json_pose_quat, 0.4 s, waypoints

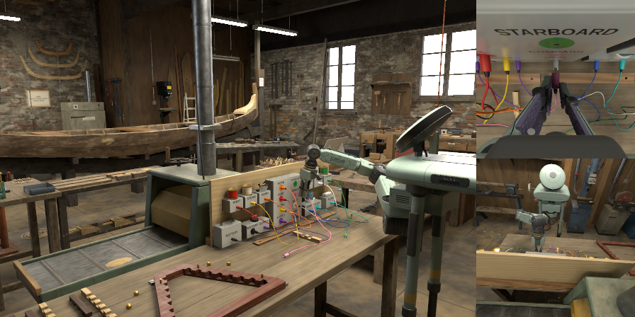R 760 -57 182, 24 -1 -97, -2 -100 0, 13. Base. Camera -389 1554 698, 71 -69 -16, -70 -72 -2
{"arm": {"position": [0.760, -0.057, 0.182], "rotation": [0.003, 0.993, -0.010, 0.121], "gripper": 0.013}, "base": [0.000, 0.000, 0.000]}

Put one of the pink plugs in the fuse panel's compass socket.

{"arm": {"position": [0.772, -0.058, 0.181], "rotation": [0.001, 0.992, -0.009, 0.123], "gripper": 0.008}}
